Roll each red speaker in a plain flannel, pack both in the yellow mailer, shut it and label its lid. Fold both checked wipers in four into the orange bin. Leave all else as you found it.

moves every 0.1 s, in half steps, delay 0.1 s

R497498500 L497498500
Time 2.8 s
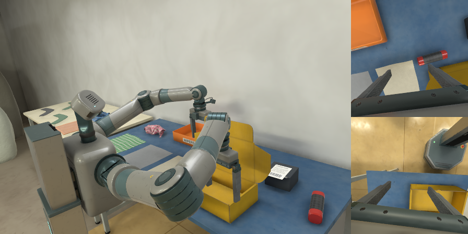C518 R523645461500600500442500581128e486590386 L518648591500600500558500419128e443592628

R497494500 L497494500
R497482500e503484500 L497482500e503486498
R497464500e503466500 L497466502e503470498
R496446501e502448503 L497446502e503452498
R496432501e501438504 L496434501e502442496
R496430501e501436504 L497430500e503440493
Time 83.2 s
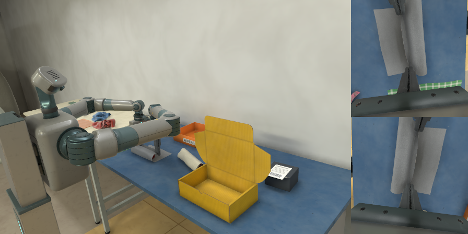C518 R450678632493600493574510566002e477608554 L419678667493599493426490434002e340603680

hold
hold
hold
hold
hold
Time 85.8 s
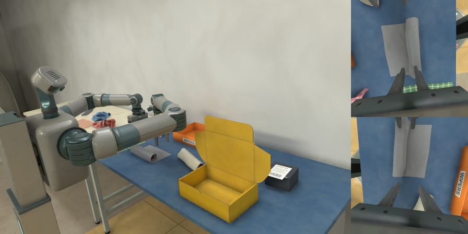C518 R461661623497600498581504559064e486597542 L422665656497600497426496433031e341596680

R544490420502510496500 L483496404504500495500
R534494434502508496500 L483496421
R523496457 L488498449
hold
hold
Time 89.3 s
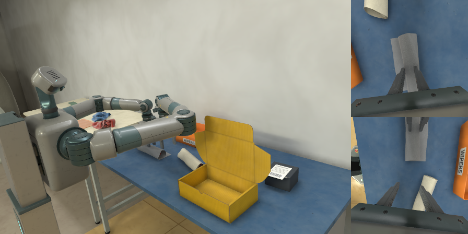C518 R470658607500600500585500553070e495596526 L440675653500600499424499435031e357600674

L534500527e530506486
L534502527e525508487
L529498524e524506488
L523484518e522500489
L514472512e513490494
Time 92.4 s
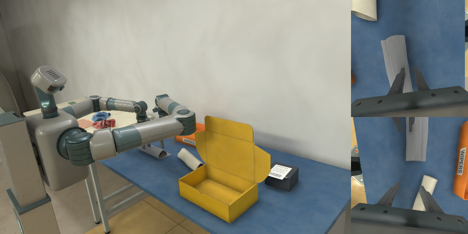C518 R470658607500600500585500553070e495596526 L432675646500600500424500435030e352601676

L534498527
L534502527
L535502529
L534498527
L533496526
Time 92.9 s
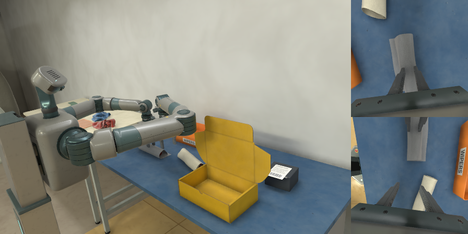C518 R470659607500600500585500553070e495596526 L439675652500600499424499435031e357601675

L532500524
L533506526
L531504527
L531500527
L531500527
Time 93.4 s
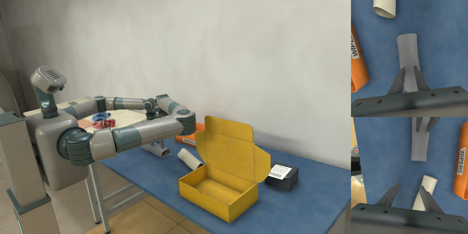C518 R470658607500600500585500553070e495596526 L445674657500600499424499435032e362601673

L532504528e527496486
L532508528e528498485
Re498494504 L532508528e532504482
L532508528e533506481
L534508527e532512480
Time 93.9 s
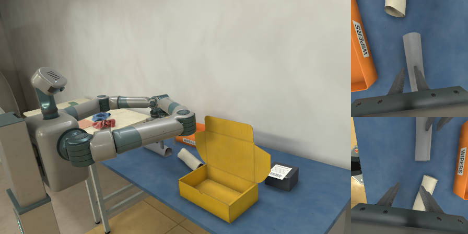C518 R470658607500600500585500553070e495597526 L452673663499600499424499435031e367600670

Re501504502 L530508525e529506482
L524502520e527508483
L518488514e518498487
L510472507502500499510
L498458497
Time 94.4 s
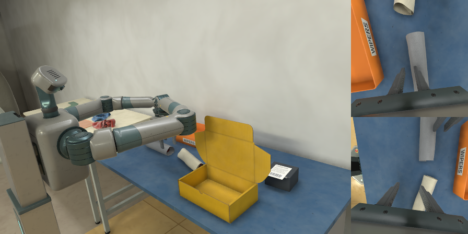C518 R470659607500600500585500553070e495596526 L458674668500600499424499435031e372601667

L486452488502500499521
L478458483
L476472483500500500540
L474482481500500500540
L473484480500500500540
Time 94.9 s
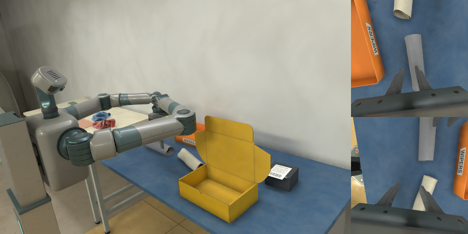C518 R470658607500600500585500553070e495596526 L455667666500600500424500435053e370597668

L474484481500500500512
L480488485
L486492490
hold
hold
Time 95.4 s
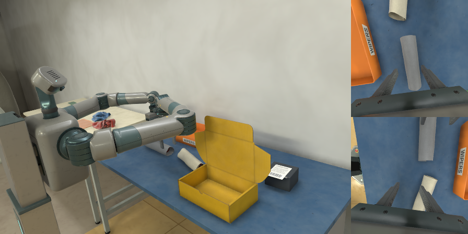C518 R470658607500600500585500553070e495596526 L451665663500600500424500435080e366596670

hold
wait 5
R522500497496504498504 L495504496
R548502495489506495511 L494514495500500500503
R580508492483512493500 L491526491
R598516489479514491505 L490534490
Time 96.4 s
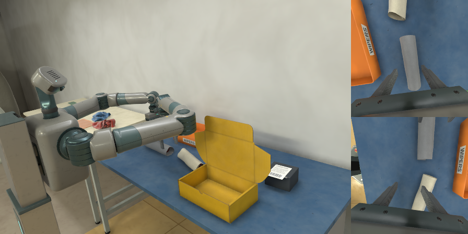C518 R473659607501600498586500552081e495596526 L451665662500600500424500435083e366597671

R603526486476516487500 L490538490e500520500
R595534482475516486500 L491540491e500518500
R580542478475516486500 L494540495
R565548474475516486500 L495542496
R549554472480512490500 L498540497
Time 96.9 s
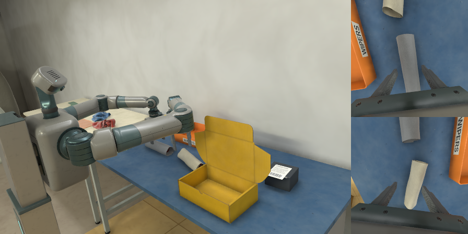C518 R492664605507598482591501542086e492596532 L449673661500600500424500435083e365600671

R534562471 L498542497
R519568472495504496500 L498540497
R511570475499502498497 L498536497
R503564480 L499528498
R500552483 L499520498
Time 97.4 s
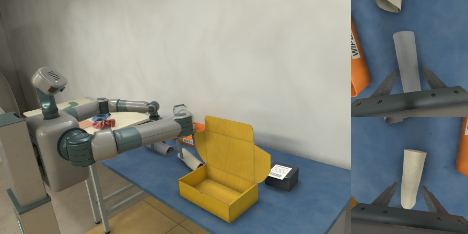C518 R499677600510596473593500537083e491602533 L449682661500600500424500435083e365605671

R497534490 L499512498
hold
L499500498
hold
hold
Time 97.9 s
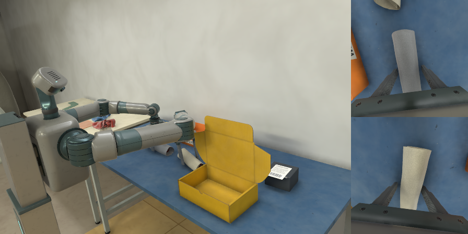C518 R499684598510596473593500537083e492606532 L449685661500600500424500435083e365606671

hold
hold
R497498500
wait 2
R501498502500500500477 L500498500500500500477
R504498502500500500460 L500498500500500500460
R504498502500500500460 L500498500500500500460
R503498500500500500460 L499498498500500500460
L499498498500500500460
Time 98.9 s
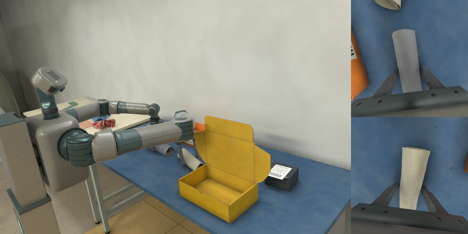C518 R500684599510596473593501537070e492606533 L449685661500600500424500435061e365607671

R499498498500500497490
R499498498500500497490
R499498498502500499490
hold
hold
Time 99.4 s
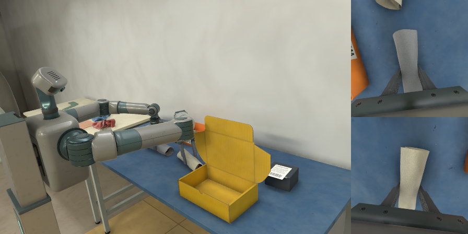C518 R500684599511596473593500537057e492606533 L450685661500600500424500435051e365607671

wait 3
R496478501 L496478498
R492458503 L494456499
R486432508 L490428497
R477416509500498500500 L485414496
R468410510499492498500 L477410492
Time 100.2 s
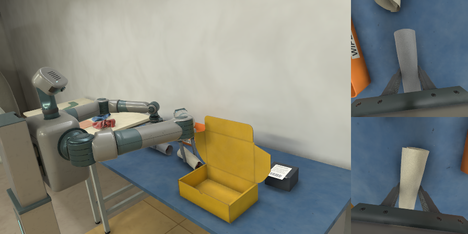C518 R499680600511596473593500537057e492604533 L449680661500600500424500435051e364604671

R461418511499488498500e490434520 L470416492
R453424509500482500500e490436517 L458426493e473460514
R445430505500482500500e491438511 L448430493500498500500
R432434502498480501500e489436508 L434434490
R423438496498480501500e486436512 L423438491
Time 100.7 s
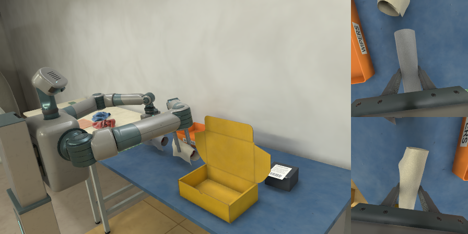C518 R492664602513596474590500545057e491592534 L443664660500600500424500435051e358596674

R411444492498480501500 L409442489
R403448488500480500500 L400448490
R394454485500480500500e482444513 L389454488498498501500
R387460482500480500500e478444518 L382462486
R387468480498482501500e476450522 L380470487
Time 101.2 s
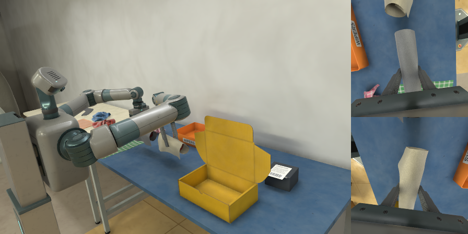C518 R474653600517596476582499557057e489580535 L425654658501600500424501435051e342590679

R391478482498484501500e479470525 L385478486
R408486482498486501500e483484522 L401484489
R428492485500490503500e487492519 L423490491
R453496489 L451494493
hold
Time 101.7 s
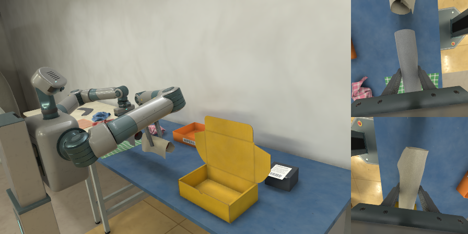C518 R454649597520595478575500566057e484573539 L404650656501600500425501434051e323589682

L491496494501498502500
hold
hold
L499496498500500500500
hold
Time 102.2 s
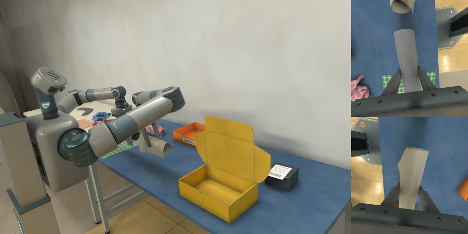C518 R451649596519596478575501566057e484573540 L401650655500600500425500433051e321589682

hold
hold
hold
L499496496
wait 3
B500498500
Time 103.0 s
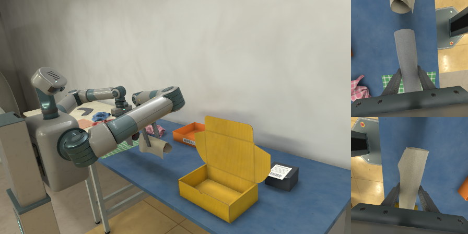C518 R451649596519596478575500566057e484573540 L401650655500600500425500433051e320589682

B499496500
B499495500
B499494500
B499493500
B498491500
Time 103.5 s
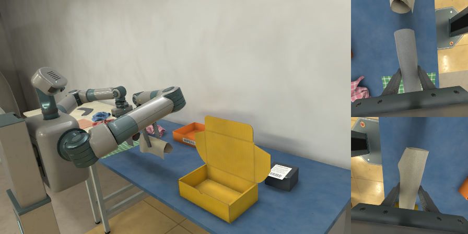C518 R452649594519596478575500566057e485573539 L402649653500600500425500434051e322589680

B498491500
B498490500
B498490500
B498489500
B498489500
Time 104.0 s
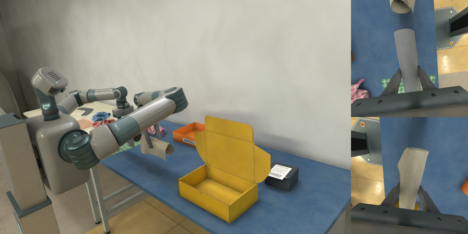C518 R455649590519596478575500566057e487573534 L404650649500600500425500434051e324589676

B498489500
B498490500
B498490500
B498491500
B499491500
